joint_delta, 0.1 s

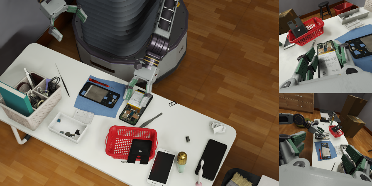R joints 11 20 -29 115 -117 63 -37, 491 54 263, 21 86 -47, 96 -26 -6, 112. L joints -18 -6 15 107 22 -35 152, 540 341 51, 83 1 -55, 1 -100 0, 59. Torso joints 96. Camera 1414 900 1558, -49 -30 -82, -48 87 -3

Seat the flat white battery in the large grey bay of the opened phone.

L498510497492518517493495
